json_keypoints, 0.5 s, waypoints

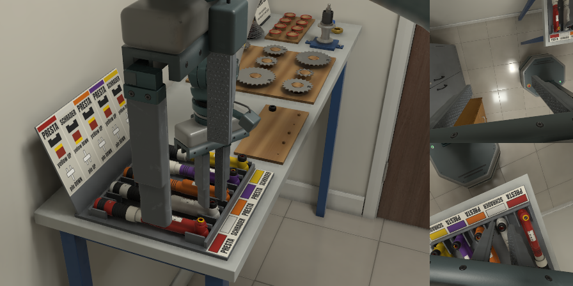R 494 125 914, 0 0 -100, 52 86 0, 27. L 360 500 1252, 0 0 -100, 0 -100 0, 128. Base. Camera 179 886 1542, 32 -79 -53, -92 -38 1
{"right": {"points": [494.3, 124.5, 1033.9, 482.1, 104.7, 913.9, 506.4, 145.1, 914.0]}, "left": {"points": [360.4, 500.2, 1372.1, 360.1, 426.0, 1252.2, 360.1, 574.0, 1251.9]}, "base": [0.0, 0.0, 0.000]}

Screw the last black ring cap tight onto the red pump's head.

{"right": {"points": [499.9, 24.6, 1052.3, 498.4, 1.3, 932.3, 500.6, 48.4, 932.4]}, "left": {"points": [360.0, 500.1, 1372.1, 359.9, 426.0, 1252.2, 359.9, 574.0, 1252.0]}, "base": [0.0, 0.1, 0.000]}
